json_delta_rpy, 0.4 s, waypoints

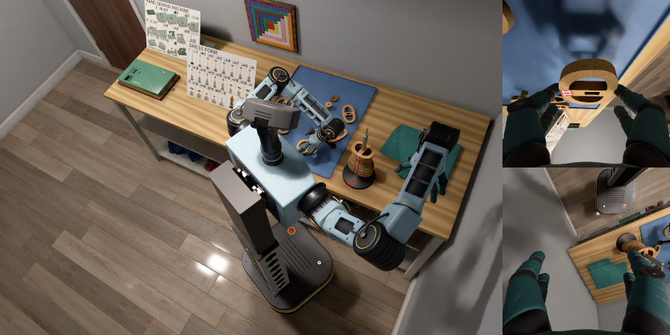R 332 -342 491, 0 0 -100, 0 100 0, 112, tips 19 -66 131, 19 66 131, -19 66 131, -19 -66 131. L 338 193 85, -28 51 -81, -88 -48 0, 69, tips 18 44 131, 19 -41 131, -19 -51 131, -19 51 131. Base. Camera -243 -554 1504, 19 49 -85, 79 -59 -16

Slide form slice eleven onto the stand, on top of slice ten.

{"right": {"position": {"x": 0.4, "y": -0.2, "z": -0.1}, "index": {"index_x": 0.0, "index_y": -0.1, "index_z": 0.0}, "middle": {"middle_x": 0.0, "middle_y": -0.1, "middle_z": 0.0}}, "left": {"position": {"x": 15.3, "y": -42.8, "z": 101.6}, "rotation": {"roll": -0.1, "pitch": 0.3, "yaw": 40.0}, "grip": 0.48, "thumb": {"thumb_x": 0.5, "thumb_y": -11.0, "thumb_z": 0.0}, "index": {"index_x": 0.0, "index_y": 18.3, "index_z": -1.9}, "middle": {"middle_x": 0.0, "middle_y": -0.4, "middle_z": -0.1}, "ring": {"ring_x": 0.0, "ring_y": 0.4, "ring_z": -0.1}}}
